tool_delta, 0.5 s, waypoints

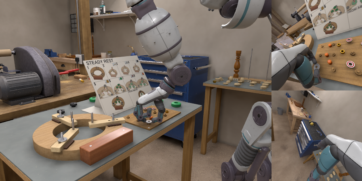R 532 -200 1516, 0 100 0, -5 0 100, 119, tips 21 -14 152, 30 130 154, 6 130 155. L 54 355 852, 0 100 -1, 99 0 -11, 10, tips 24 -35 133, 27 -77 136, 9 -55 82. Base. Camera 373, 0 24 97, 100 0 0

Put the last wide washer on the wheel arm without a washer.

R500500500500500500500 L509476476500500500496t500498499i501503499m500499498 B500500500
